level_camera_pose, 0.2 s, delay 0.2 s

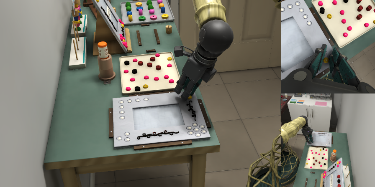R 97 653 919, -31 91 28, 66 0 75, 20. Camera 1510, -4 58 81, 100 6 0
R524663480469591528566500575020

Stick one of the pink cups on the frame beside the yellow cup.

R522657482
